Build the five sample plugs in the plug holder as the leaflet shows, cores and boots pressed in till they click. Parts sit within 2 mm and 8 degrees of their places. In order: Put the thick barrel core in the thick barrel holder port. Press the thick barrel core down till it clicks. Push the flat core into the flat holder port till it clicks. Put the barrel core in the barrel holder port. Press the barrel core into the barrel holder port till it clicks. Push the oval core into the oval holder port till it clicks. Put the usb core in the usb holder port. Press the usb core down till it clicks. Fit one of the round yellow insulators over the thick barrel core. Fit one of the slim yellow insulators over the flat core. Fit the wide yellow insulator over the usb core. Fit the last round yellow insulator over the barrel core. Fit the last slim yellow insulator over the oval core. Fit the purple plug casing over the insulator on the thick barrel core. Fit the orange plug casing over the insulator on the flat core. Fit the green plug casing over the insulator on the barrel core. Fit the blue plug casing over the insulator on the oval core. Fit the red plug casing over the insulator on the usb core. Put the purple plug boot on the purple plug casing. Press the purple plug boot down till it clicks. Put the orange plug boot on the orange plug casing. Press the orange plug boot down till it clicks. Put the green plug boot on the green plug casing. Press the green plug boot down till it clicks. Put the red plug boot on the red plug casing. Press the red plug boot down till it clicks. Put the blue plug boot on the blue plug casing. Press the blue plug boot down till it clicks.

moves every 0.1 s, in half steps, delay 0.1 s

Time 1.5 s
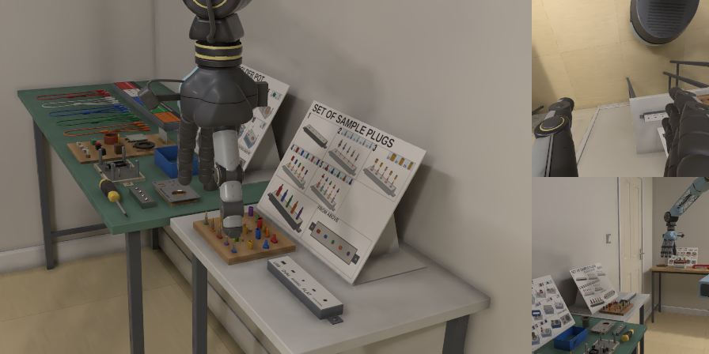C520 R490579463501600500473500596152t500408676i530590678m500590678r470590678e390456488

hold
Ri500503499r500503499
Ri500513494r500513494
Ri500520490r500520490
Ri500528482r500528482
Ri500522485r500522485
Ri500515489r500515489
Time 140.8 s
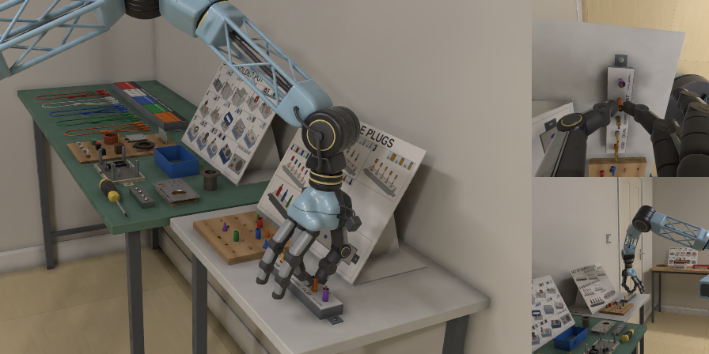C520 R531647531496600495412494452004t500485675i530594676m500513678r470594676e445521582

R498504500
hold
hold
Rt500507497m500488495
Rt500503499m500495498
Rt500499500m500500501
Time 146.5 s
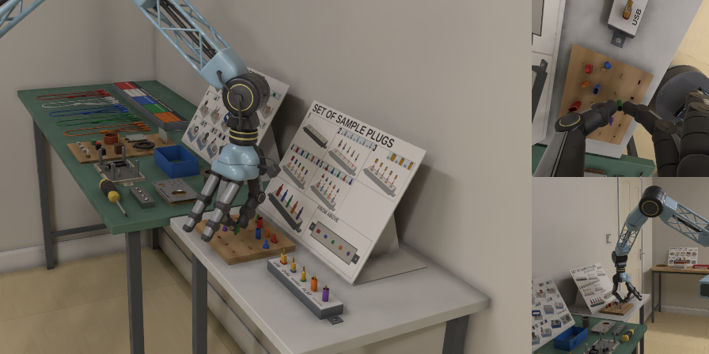C520 R492643584496600495430494429006t500483675i530611668m500513677r470609670e406502608

R566466416500510502500
R580484396500516500500
R584496390500520500500e582534458
R584500390500524500500
R580502396500526500500
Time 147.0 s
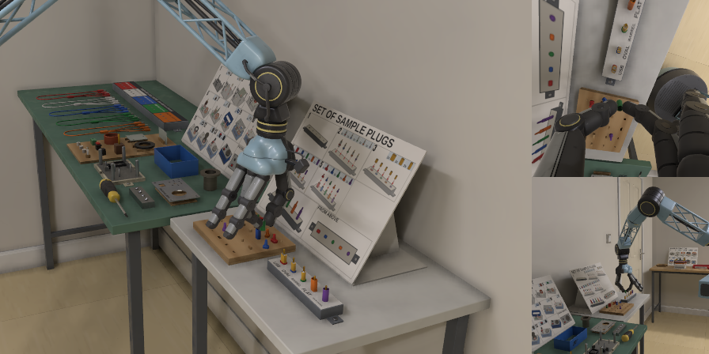C520 R510635561494600496422493438006t500483675i530609670m500513677r470606672e424506596

R572502406500524498500
R554506426500520498500
R536512452500514498500
R518512476500508498500
R508506490
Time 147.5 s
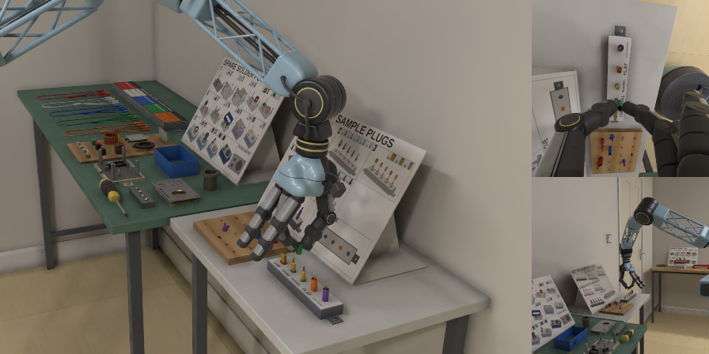C520 R524636543493600497413493452006t500483675i530609670m500513677r470606672e436512587

hold
hold
hold
R500502500
R500506498498500498500
R502508496
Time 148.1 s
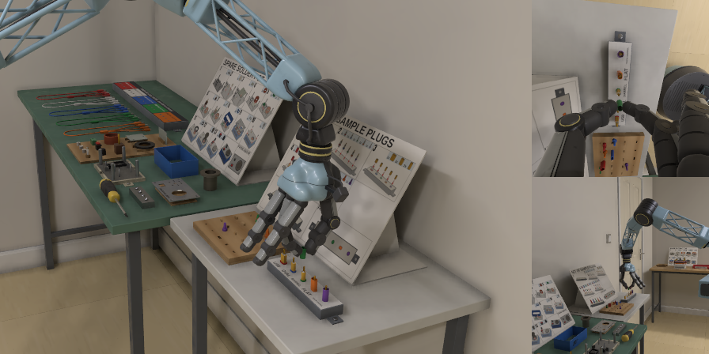C520 R526637541494600497412494453006t500483675i530609670m500513677r470606672e437513587

R502510494498500496500
R502510494
R502510496500500496500
R502510498
R500510498
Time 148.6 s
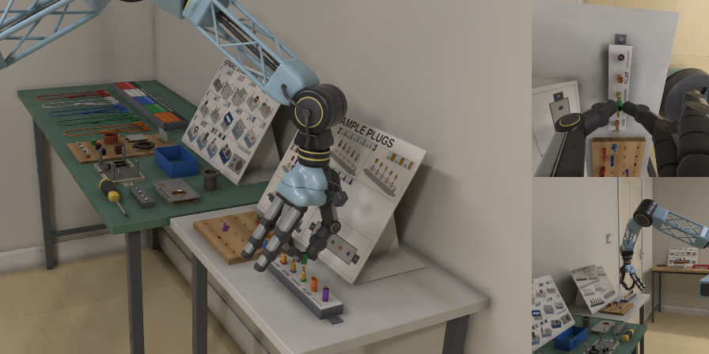C520 R526639540497600496412495453006t500483675i530609670m500513677r470606672e438513587

R500508498
R500508500
R500510500
R500512500
R500512498e504514506
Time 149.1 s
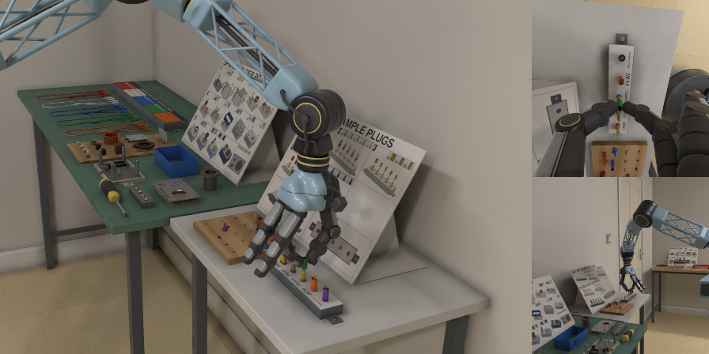C520 R526642540497600496412496453006t500483675i530609670m500513677r470606672e438514587

R500510498e502514508
R500510500e504510502
R500512502e504506500
R500512500e504506500
R500512500e504508500
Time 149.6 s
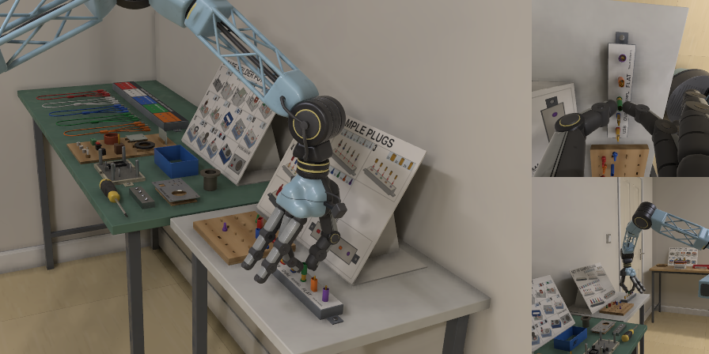C520 R526645540497600496412496453006t500483675i530609670m500513677r470606672e439517588

R500512500e504508500
R500512500e504506500
R500508500e504504498
hold
hold
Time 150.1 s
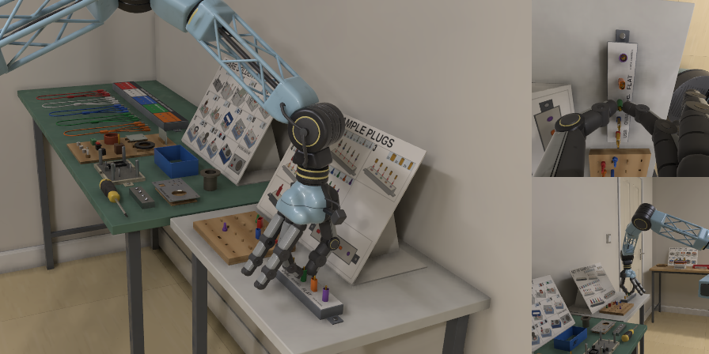C520 R526648540497600496412496453006t500483675i530609670m500513677r470606672e440519588

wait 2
Rt500506498i500499501m500491497r500502499
Rt500503499i500499500m500496499r500501499
Rt500499500i500501500m500501500r500501500
hold
Rt500499500i500502499r500499501
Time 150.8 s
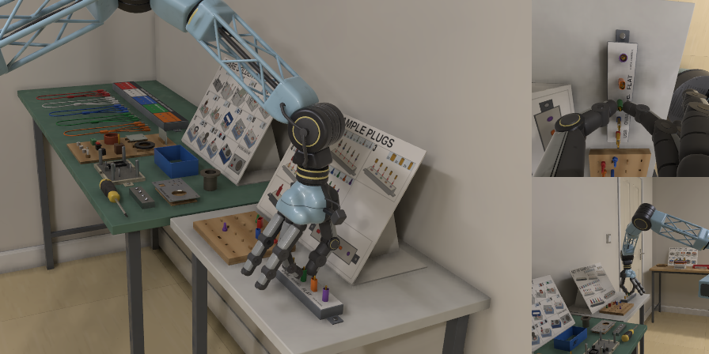C520 R526648540497600496412496453008t500483675i530607670m500514678r470606671e440519588

Rt500499500m500501500r500499501
Rt500497500m500502500
Rt500496500m500503500
Rt500497500
Ri500507495m500503500r500508494
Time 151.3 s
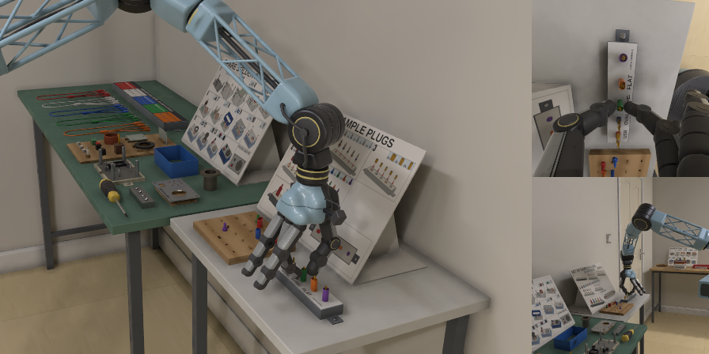C520 R526648540497600496412496453013t500480675i530610669m500516677r470604673e440519588

Ri500509493m500503500r500511493
R500492500i500512490r500517487
R498482500t500499500i500509492
R492470514500498500500i500509492r500509493
R486466532500494500500i500507494m500501501r500506495
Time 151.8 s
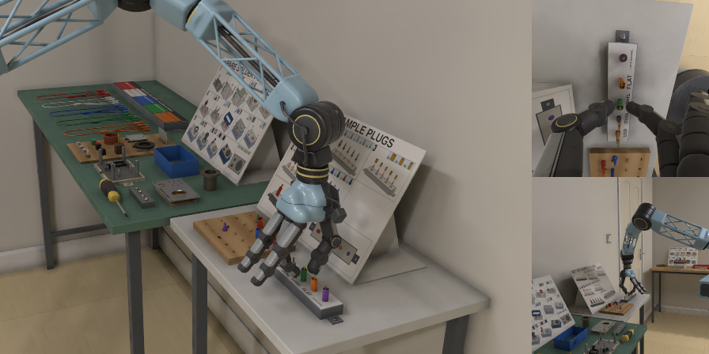C520 R526646540497600496412496453018t500478675i530617664m500520677r470615665e439518588

R474472560500480502500i500507494r500505496
R464482582500464502500i500503497r500505496
R454492600500448502500i500504496r500505496
R448496612500438502500r500505496e438468542
R446500616498432502500
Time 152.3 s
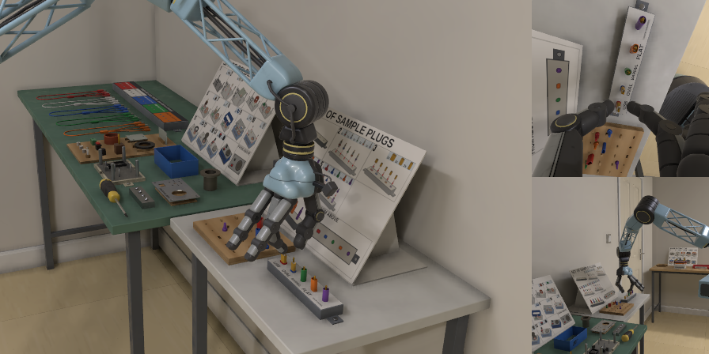C520 R519641556498600496425495434020t500477675i530622659m500521678r470621660e429509594

R446500616498428504500
R452502604500432504500r500502498
R460504588500440502500
R472510560500454502500
R482514538500468502500
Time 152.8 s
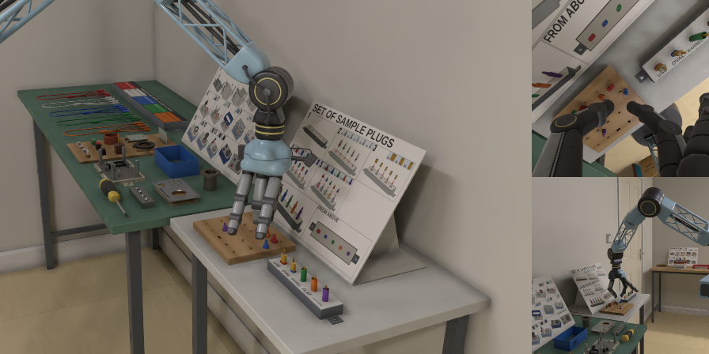C520 R506641584499600493476493403020t500477675i530625657m500521678r470623659e415502602

R492512516500482502500
hold
hold
hold
R502510498
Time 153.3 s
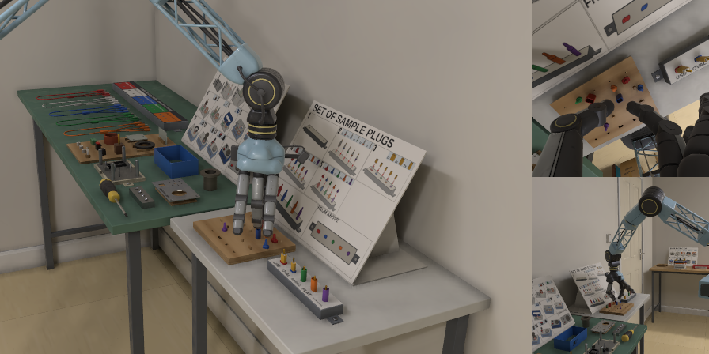C520 R504643589499600493492492401020t500477675i530625657m500521678r470623659e414502603

R500520498
R500528498
R500526498e508516506
R500520498e506514506
R500514500e504508504
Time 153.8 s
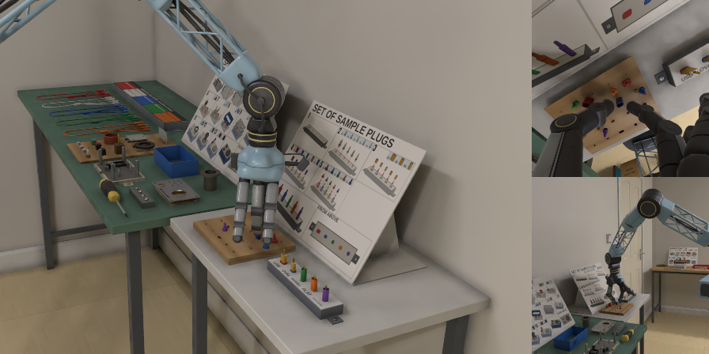C520 R504648589499600493492493401020t500477675i530625657m500521678r470623659e416505603

Re502504502
hold
hold
hold
Rt500501501m500497500r500502498
Rt500504501m500494500
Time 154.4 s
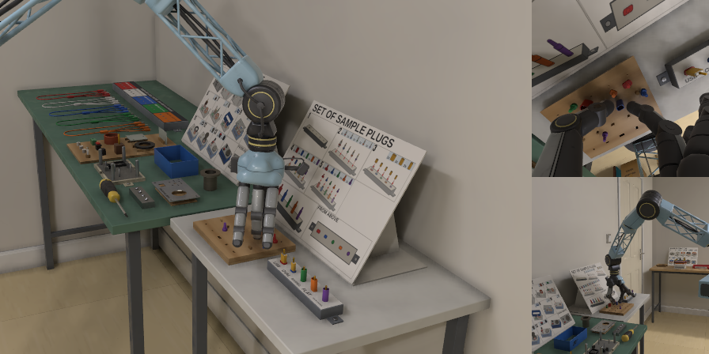C520 R504650589499600493491493401020t500477675i530625657m500521678r470623659e416506604

Rt500504500
Rt500505500m500494500
Rt500506500m500494500
Rm500494500
Rt500501499m500496498
